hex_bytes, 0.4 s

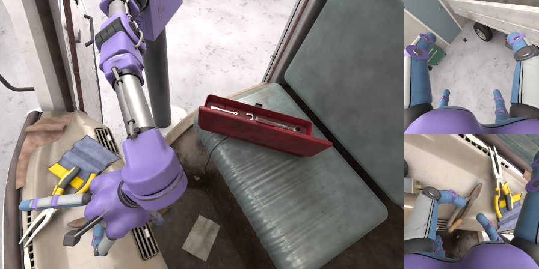R -192 587 109, -55 83 -8, -5 6 100, 42, tips 0 -31 163, 146 0 158, 0 30 163, -146 0 157. L 479 326 1582, 83 54 14, 26 -15 -95, 195, tips 0 110 179, 110 0 179, 0 -110 179, -110 0 179. Camera 817, 7 86 50, 100 -8 0

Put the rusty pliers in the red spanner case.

78C7FB84A7DD794791C8F800800800800800800800800800800800800800801801800800800000800800800800800800800800800800800800
